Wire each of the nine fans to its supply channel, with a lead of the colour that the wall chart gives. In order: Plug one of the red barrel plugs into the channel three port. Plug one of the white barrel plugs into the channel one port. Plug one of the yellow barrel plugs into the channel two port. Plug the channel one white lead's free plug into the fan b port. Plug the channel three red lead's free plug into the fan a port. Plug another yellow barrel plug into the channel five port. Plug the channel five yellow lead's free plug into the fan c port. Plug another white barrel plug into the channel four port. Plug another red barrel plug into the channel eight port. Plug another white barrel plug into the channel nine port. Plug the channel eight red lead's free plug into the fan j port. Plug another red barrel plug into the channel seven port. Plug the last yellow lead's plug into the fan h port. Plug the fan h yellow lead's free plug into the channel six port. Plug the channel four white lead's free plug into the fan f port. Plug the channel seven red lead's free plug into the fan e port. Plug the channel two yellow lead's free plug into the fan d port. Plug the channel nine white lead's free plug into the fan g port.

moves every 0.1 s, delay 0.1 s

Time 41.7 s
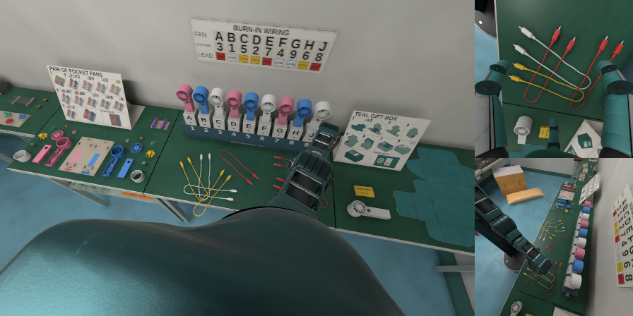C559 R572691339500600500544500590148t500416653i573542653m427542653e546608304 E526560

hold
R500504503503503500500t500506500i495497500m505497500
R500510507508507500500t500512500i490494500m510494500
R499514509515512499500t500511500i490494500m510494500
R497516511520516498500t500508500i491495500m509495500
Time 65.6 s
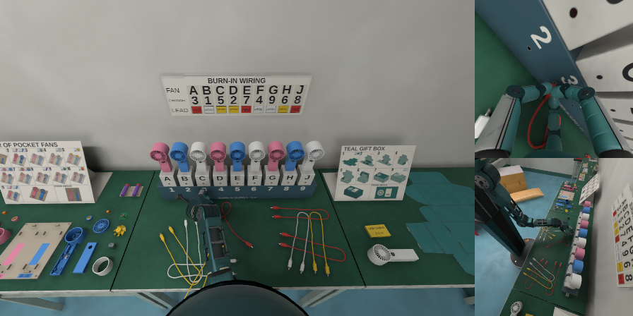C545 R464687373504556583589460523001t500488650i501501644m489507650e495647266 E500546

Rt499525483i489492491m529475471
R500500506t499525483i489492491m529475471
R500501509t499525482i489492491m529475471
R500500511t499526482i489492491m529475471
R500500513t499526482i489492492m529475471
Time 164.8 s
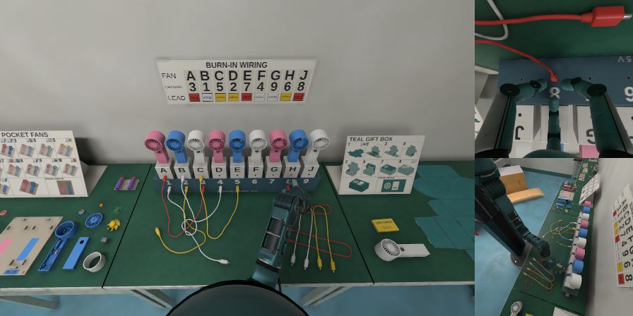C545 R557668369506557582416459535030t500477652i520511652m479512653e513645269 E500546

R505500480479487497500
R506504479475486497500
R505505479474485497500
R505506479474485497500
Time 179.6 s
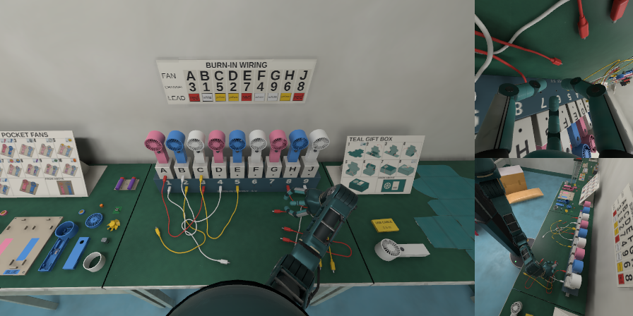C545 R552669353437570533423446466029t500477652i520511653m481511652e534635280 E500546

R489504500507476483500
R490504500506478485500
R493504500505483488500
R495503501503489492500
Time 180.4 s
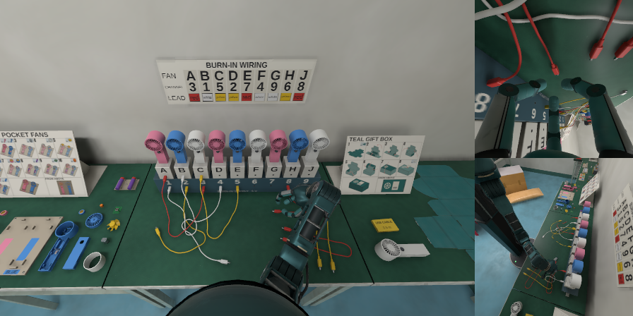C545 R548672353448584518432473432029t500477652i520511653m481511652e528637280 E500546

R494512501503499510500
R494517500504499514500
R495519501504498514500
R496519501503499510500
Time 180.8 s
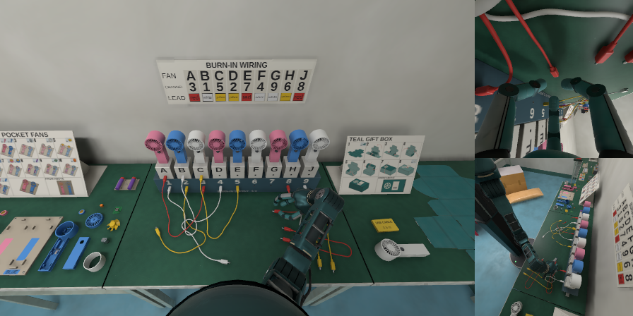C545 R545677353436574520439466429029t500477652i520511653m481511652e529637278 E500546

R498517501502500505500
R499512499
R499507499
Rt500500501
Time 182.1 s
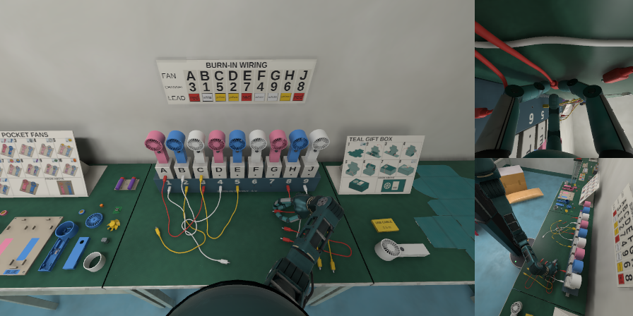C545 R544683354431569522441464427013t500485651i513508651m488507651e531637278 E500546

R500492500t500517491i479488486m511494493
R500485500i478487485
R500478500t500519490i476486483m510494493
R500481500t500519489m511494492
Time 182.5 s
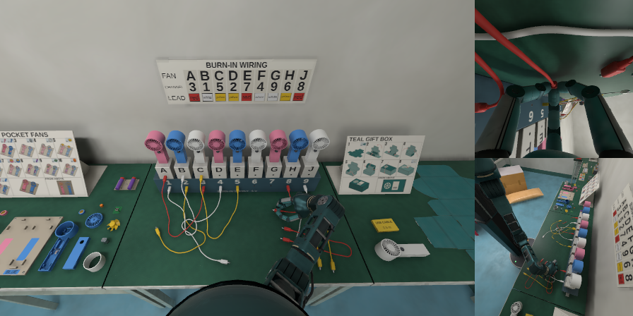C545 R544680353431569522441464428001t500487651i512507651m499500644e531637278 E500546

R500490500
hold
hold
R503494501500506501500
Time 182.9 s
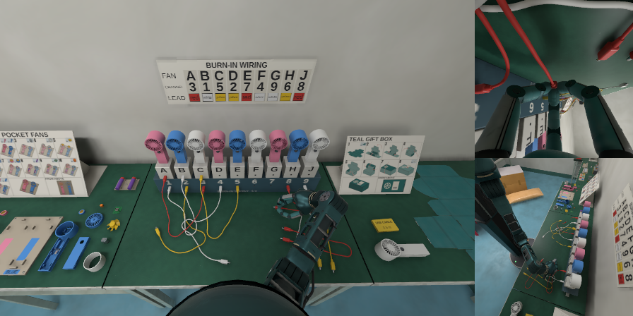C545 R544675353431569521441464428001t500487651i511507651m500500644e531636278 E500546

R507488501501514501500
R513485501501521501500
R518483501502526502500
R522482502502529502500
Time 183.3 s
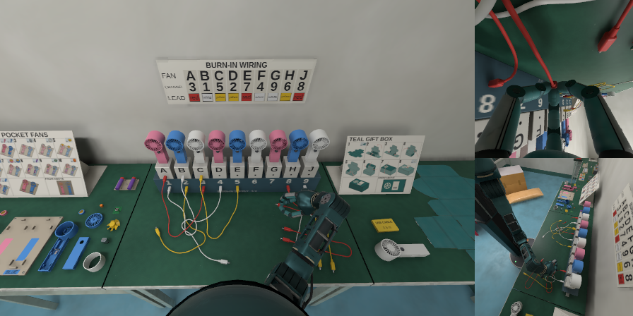C545 R547671354435568534429464439001t500487651i511507651m500500644e529639275 E500546

R523483503502530502500
R525483504503531502500t500522487i473484479m514492489
R525484504503531502500t500520488i474485481m512493491
R525484505503531502500t500523485i471483477m515491487
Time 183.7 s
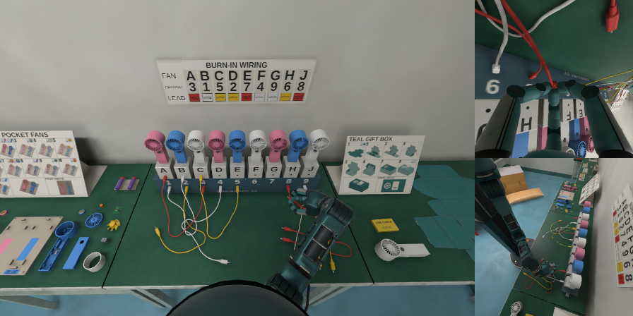C545 R558664356455565562411463474001t500487651i511507651m500500644e526642270 E500546

R524484507504530502500t500526483i468482473m518490484
R524484511504530502500t500527482i467481471m519489482
R522485515504528502500t500525484i469482474m517490485
R518487515504524501500t500520488i475485481m512493491
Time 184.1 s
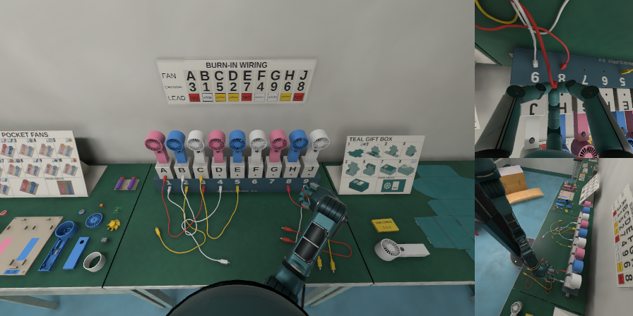C545 R570657360485560579409460513001t500487651i511506651m500500644e524642270 E500546

R514491512503518500500t500519489i475486482m511494492
R507495507502510500500i476486482m510494492
hold
hold
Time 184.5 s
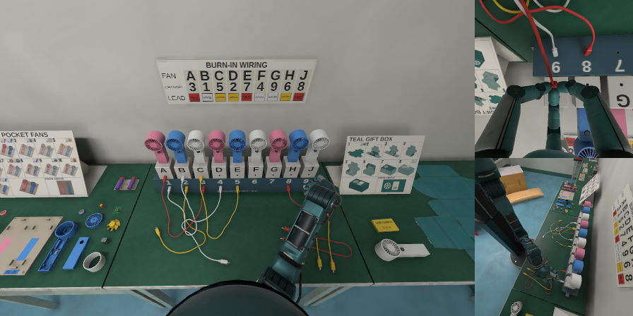C545 R576652365507556583416458535001t500487651i511507651m500500644e523641274 E500546

hold
R500501508499500500500
R500502516
R500502518499499500500
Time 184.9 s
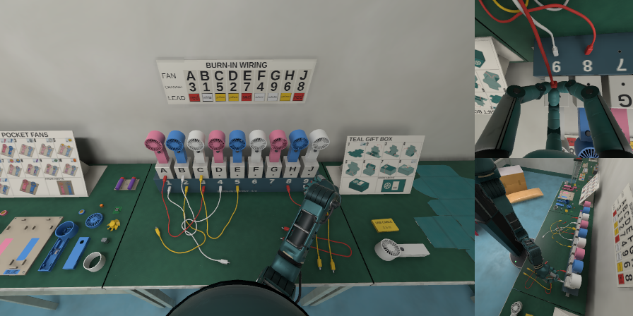C545 R576653366507556582416458535001t500487651i511507651m500500644e523641276 E500546

R499501514
R499500510
R500500507
R500501505
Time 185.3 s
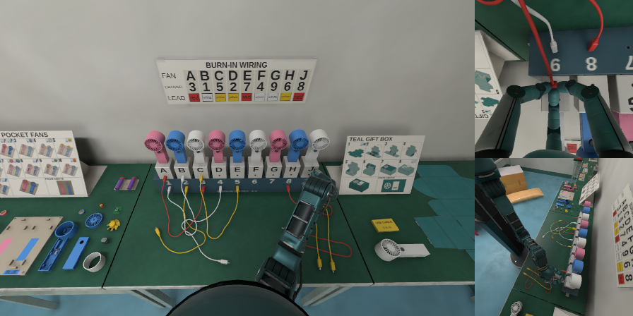C545 R576653372506557582416459535001t500487651i511507651m500500644e524638280 E500546

R500502504
R500501506t500522487i473484478m513493490
R500500508t500524484i470482474m516491487
Rt500527482i467481471m518490484
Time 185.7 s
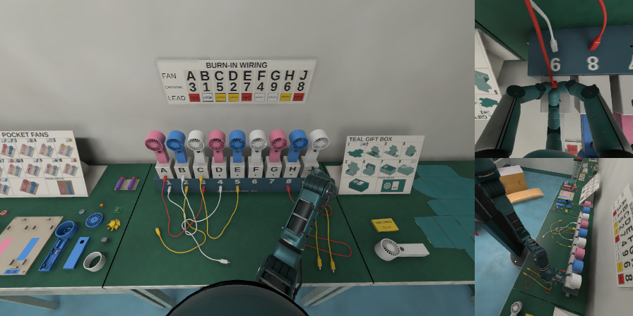C545 R576654374506557582416459535001t500487651i511507651m500500644e525638281 E500546

hold
R500501505
hold
hold
R500501502
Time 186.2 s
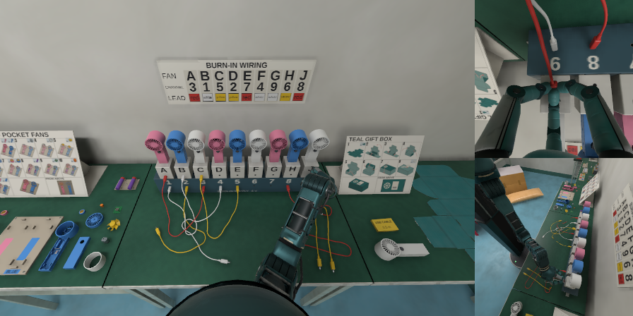C545 R576653375506557582416459535001t500487651i511507651m500500643e525637282 E500546

R500500500t500522486i472484478m514492488
Rt500509496i488493493m506497496
R500500500t500499500i501500500m499500500
R500500500t500499500
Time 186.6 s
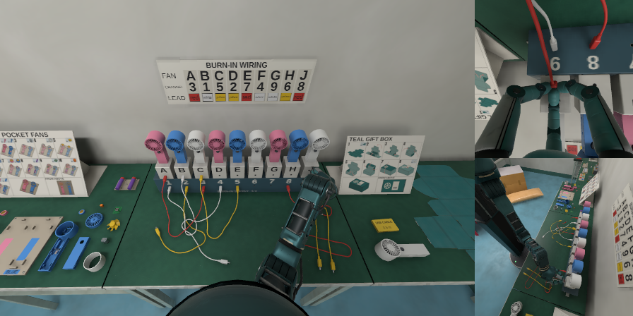C545 R576653374506557582416459535001t500487651i512507651m500500644e525637281 E500546

Rt500499500i501501500m498501500
Rt500498499i501501499m497502500
Rt500497499i502501499
Rm498501501
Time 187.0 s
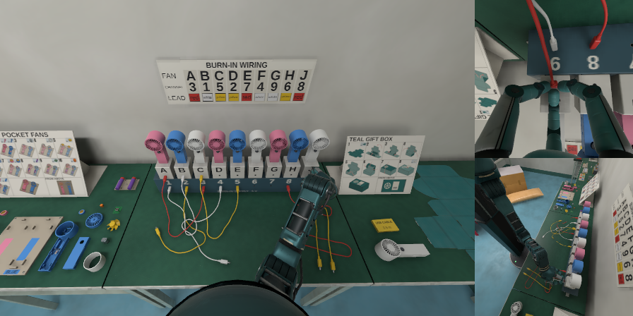C545 R576653374506557582416459535006t500484651i514508651m499501643e525637281 E500546

Rt500499500i501501500m498501501
R500501499500498500500t500499501i502501501m492505505
R500502499502495499500t500498502m489506507
R501502499503494500500i502501501m489506506
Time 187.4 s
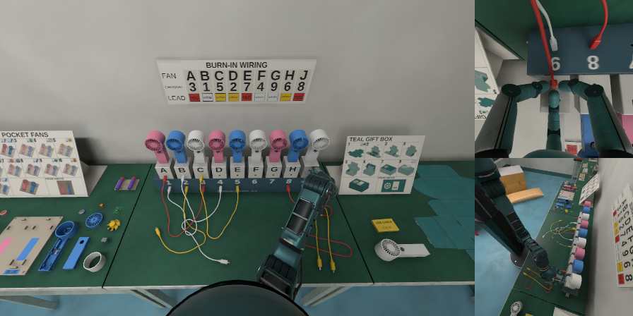C545 R576653374505557582416459534011t500482651i516509651m495503645e525637281 E500546

R501502498502494500500t500498501m492504504
R501501499501496500500i501501501m495503502
hold
hold
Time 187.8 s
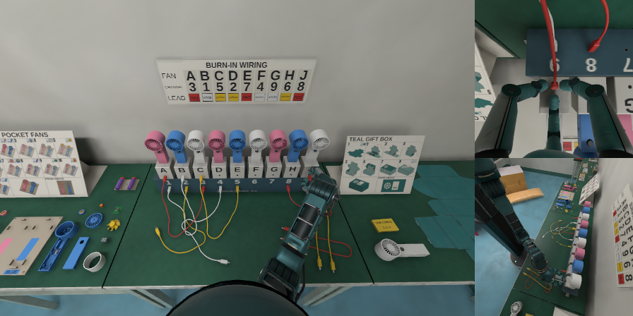C545 R576654373499555584413458526023t500479652i517510652m484509652e526638279 E500546

Rt500502500i498499500m501500501
Rt500505500i496498500m503498501
Rt500503500i498499500m502499500
Rt500508497i490494496m510494495
Rt500502500i499499500m502499500
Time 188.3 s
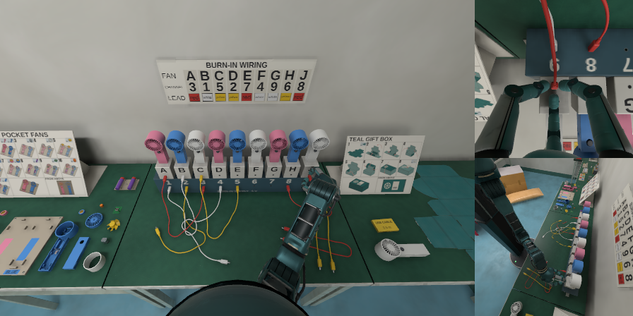C545 R576654374499554584413458526018t500483653i515509652m485509653e526638279 E500546

R499499500t500501501i501501501m503499501
Rt500498501m501500502
R500499500m504498500
Rm504497500
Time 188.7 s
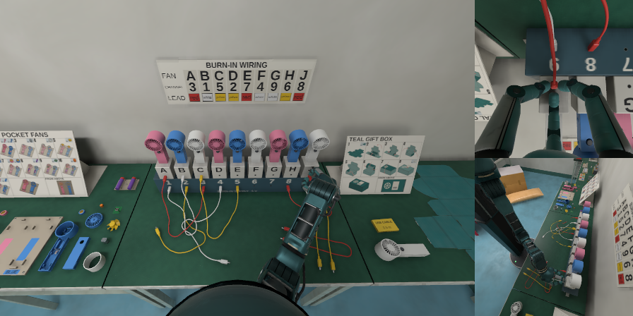C545 R576654374499554584413458526014t500484653i515508653m489507653e526638279 E500546

Rm504497500
Rm504498500
Rt500506497i493496496m506496496
Rt500518491i478487486m520489485
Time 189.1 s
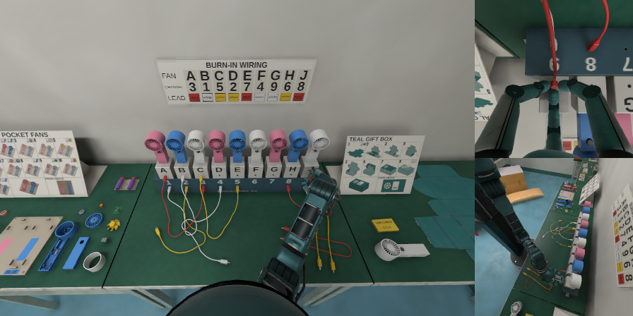C545 R576654373499554584413458526011t500483653i515509653m493504653e526638279 E500546

Rt500501500i501500500m501499500
R500500502t500509495i488493493m511494493
R500501505t500520488i474485481m523487481
R499501507t500528481i465480470m530483470
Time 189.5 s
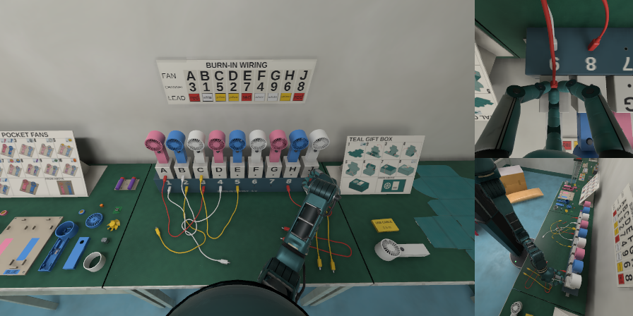C545 R576653374499554584413458526004t500486652i513507652m498501650e526638279 E500546

R499502508i467481471m529483472
R499503510m527484473
R500502511i469482473
Rt500522486i472484477m521488480
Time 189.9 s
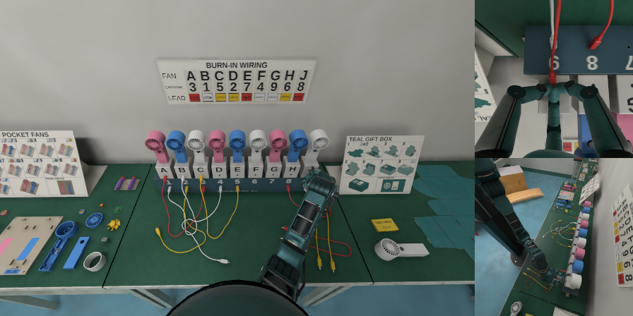C545 R576654376499554584413458526001t500489650i509505650m504498646e527637281 E500546

Rt500525483i469482473m523486475
R500499499
R500500495
R500501492
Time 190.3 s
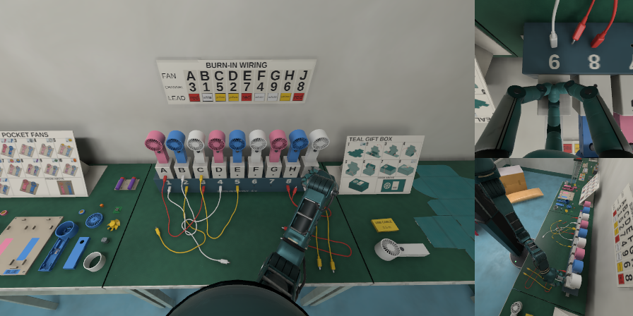C545 R576653377499554584413458526001t500489650i509505650m504498646e527637282 E500546

R500500492
Rt500523484i471483474m522487477
Rt500517489i477487482m516491484
R500500500t500511493i484491489m510494491
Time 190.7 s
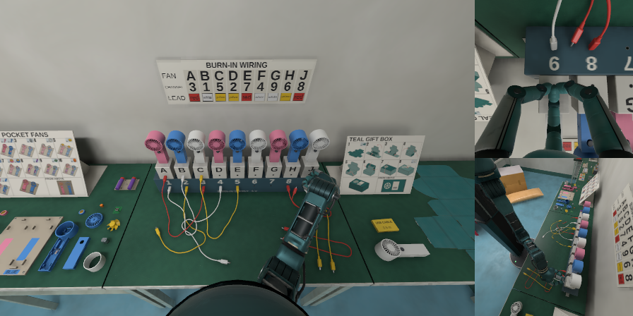C545 R576654374499554584413458526001t500489650i509505650m504498646e526638280 E500546

Rt500504497i492495495m502499497
Rt500498501i500500499m495503503
Rt500496501i503501501m492505504
hold
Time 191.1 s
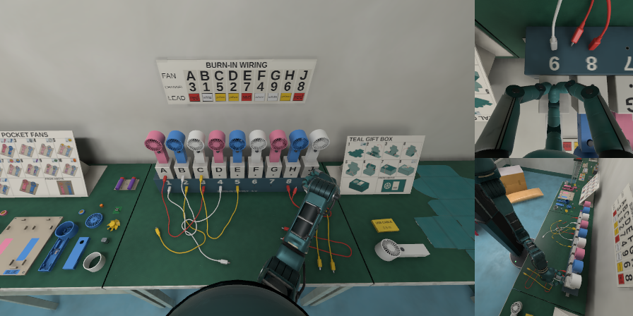C545 R576654374499554584413458526004t500487650i511506650m503498646e526638279 E500546

R500500499t500501499i497499498m497502501
Rt500514492i482490488m515491488
Rt500525485i471483476m527484475
Rt500523485i472484476m527485474
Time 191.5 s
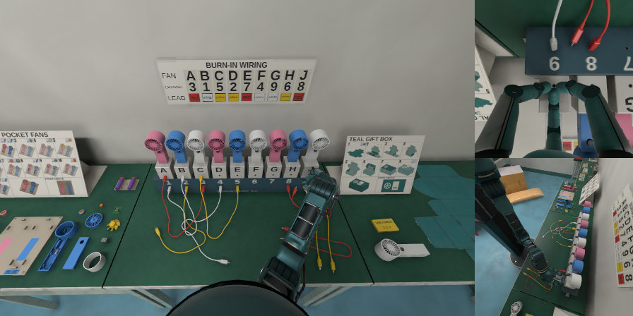C545 R576654374499554584413458526000t500488649i510506649m499501648e526638279 E500546

Rt500515491i480488484m520489483
Rt500508495i487493491m513492490
Rt500502498i495497496m506497496
Rt500495501i503502501m498501501
Rt500494502i505503502m495503502
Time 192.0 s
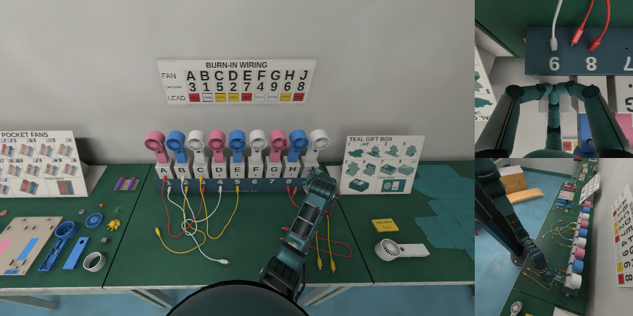C545 R576654374499554584413458526000t500488649i510506649m499500647e526638279 E500546

hold
Rt500507497i491495495m507496495
Rt500520489i476486483m522487482
Rt500526483i469482473m529483472
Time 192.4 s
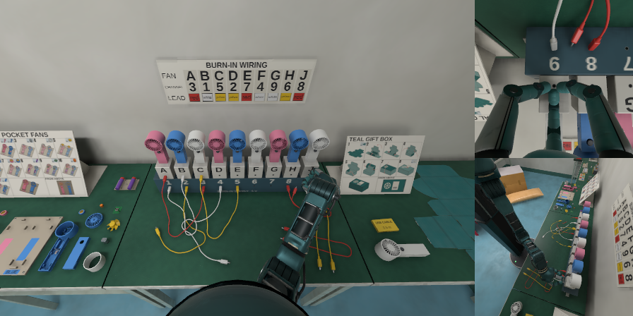C545 R576654374499554584413458526000t500488649i510506649m499501647e526638279 E500546

Rt500520487i475485478m525486477
Rt500513492i482490486m518490485
Rt500506496i489494493m511494492
Rt500500499i497498498m504498498
Rt500494503i505503503m496502503
Rt500494502i505503502m495503503
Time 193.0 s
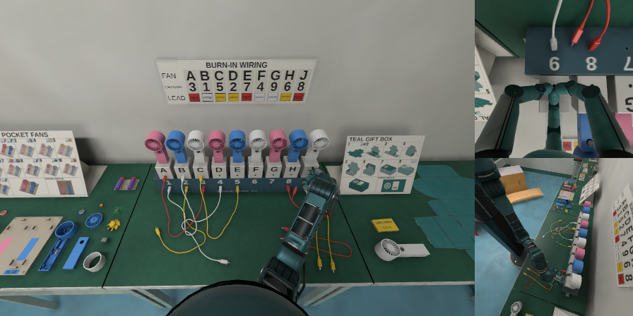C545 R576654374499554584413458526000t500487649i510506649m499501647e526638279 E500546

Ri504502502
Rt500510495i488493492m511494492
Rt500522487i474485480m525486478
Rt500526484i470483474m528484472
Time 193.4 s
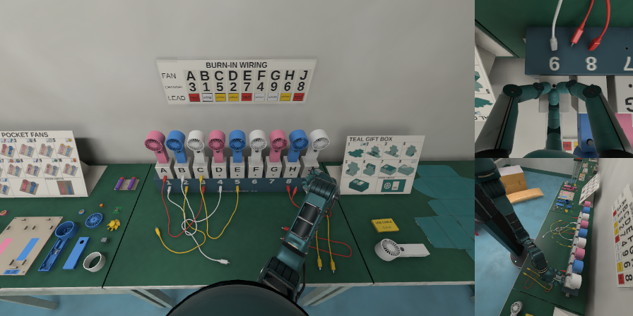C545 R576654374499554584413458526000t500488648i510506648m499501647e526638279 E500546

Rt500516490i479488483m521488481
Rt500509495i486492491m514492489
Rt500503498i494496496m507496495
Rt500497501i502501501m500500501
Rt500493503i506504503m495503503
hold
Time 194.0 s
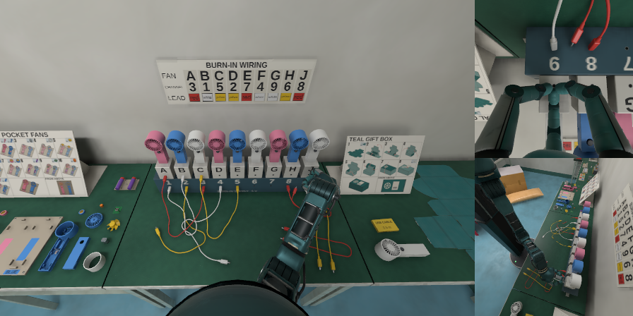C545 R576654374499554584413458526000t500488648i510506648m499501647e526638279 E500546

Rt500502499i497498498m502499498
Rt500517491i481489487m518490486
Rt500527483i469482474m529483472
Rt500521486i474485478m525486476
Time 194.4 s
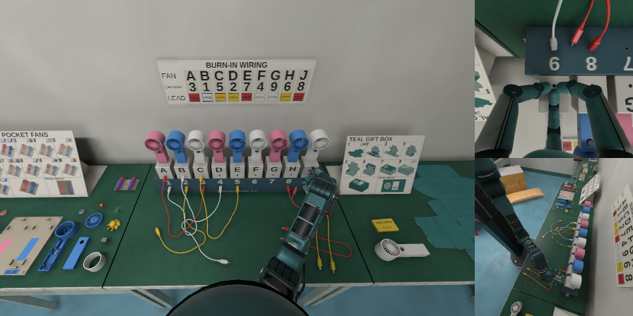C545 R576654374499554584413458526000t500488648i510506648m499501646e526638279 E500546

Rt500514491i482489486m518489484
Rt500507496i489494493m512493491
Rt500501499i497498498m505497497
Rt500494502i504503502m497502502
Rt500493502i506504503m494503503
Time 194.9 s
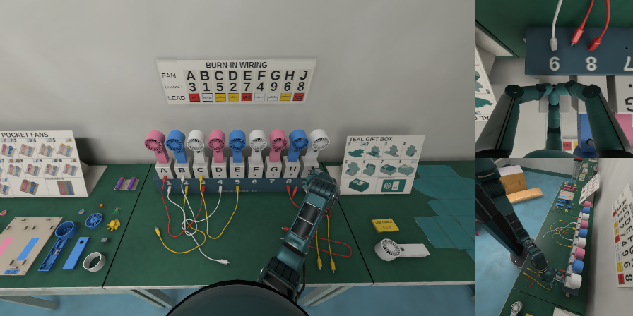C545 R576654374499554584413458526000t500488648i510506648m499501647e526638279 E500546

Rt500495502m495503503
Rt500507497i492495495m507496495
Rt500520489i476486483m523487482
Rt500527484i469482474m530483472
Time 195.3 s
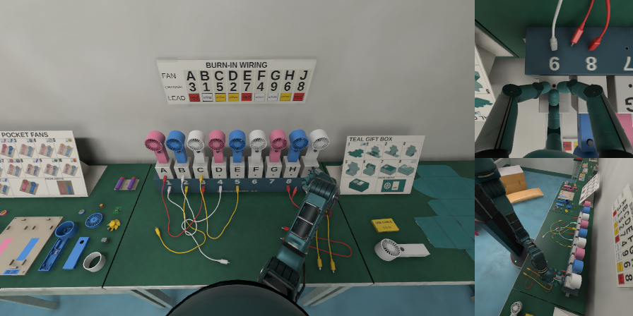C545 R576654374499554584413458526001t500487648i510506648m498501647e526638279 E500546

Rt500518489i477487482m522487480
Rt500511494i485491490m516491488
Rt500504497i492496495m509495494
Rt500498501i500500501m501499500
Rt500493503i506504504m495503504
Rt500494502m495503503
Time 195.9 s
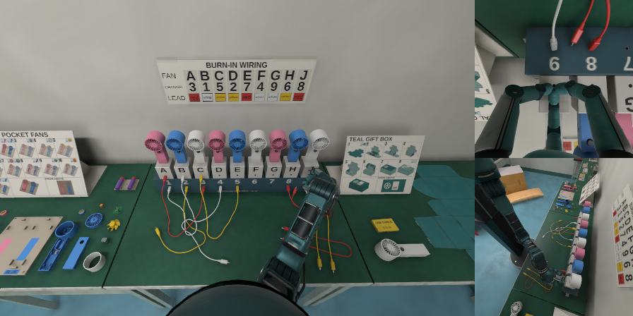C545 R576654374499554584413458526000t500488648i510506648m499501647e526638279 E500546

Rt500499500i501500500m499501500
Rt500513493i484491489m516491488
Rt500525485i471483476m528484474
R500499499t500522485i473484475m526485474
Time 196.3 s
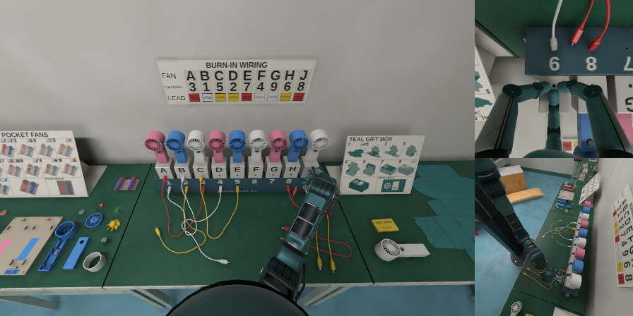C545 R576654374499554584413458526001t500487648i510506648m498501647e526638279 E500546

R500496494t500510493i485491488m512493488
R500495486498500500500t500493502i504502501m490505502
R499499473491500500500t500483505i516509506m477513506
R499503464484500499500t500484505i516509506m478513507
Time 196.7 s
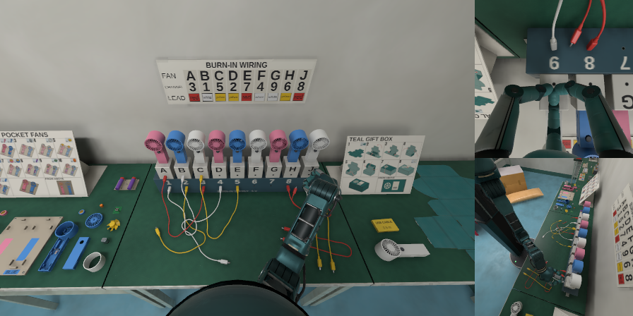C545 R576652371499555583413458526000t500489647i509505647m498501646e526638278 E500546

R497505464478500499500t500490503i511506504m486508505
R495506470473500500500t500498501i503502501
R493504480472500500500t500501500i499500500m499500500
R492504486472499500500t500502500m501499500
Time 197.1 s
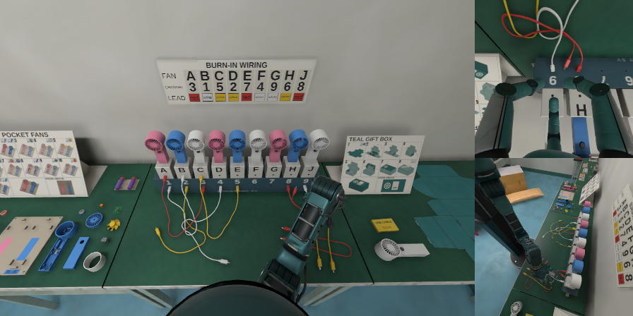C545 R575655356500577564413469538037t500473652i524514652m477513653e527638280 E500546

R491503490472499500500t500502500i498499500
R492502491475500500500
R493500492480500500500t500501500m501499500
R495500494486500500500t500501500i499499500
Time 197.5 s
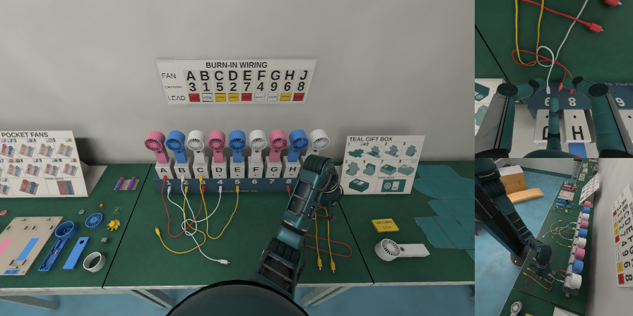C545 R572657350499596530413485546033t500475652i522513652m478512653e528630290 E500546

R497500497493500500500
hold
R500500500
Rt500501500i499499500m501499500
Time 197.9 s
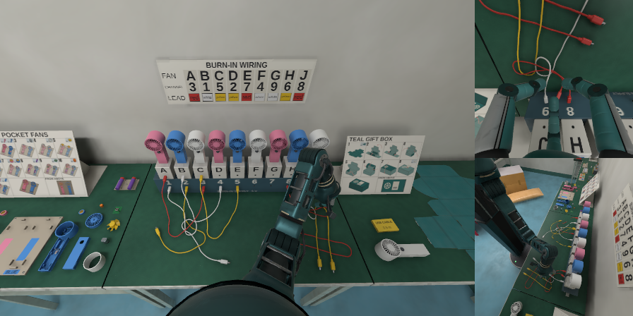C545 R570657348499599517413491548031t500476652i521512652m479512653e528628294 E500546

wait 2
R500500501
R500501501
hold
R500500500
hold
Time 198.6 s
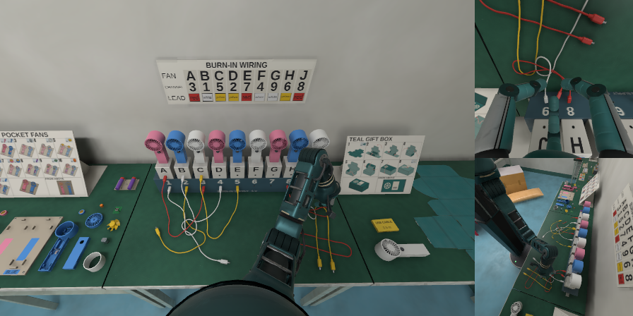C545 R570657348499599517413491548029t500477652i520511652m480511652e528628294 E500546

Ri499500500m501499500
R500502502503498500500t500501500i498499500
R500506505508496500500t500510496i488493494m512493494
R500511507514493500500t500503500i498499500m502499500
R500514510520490501500t500506498i492495497m508495497
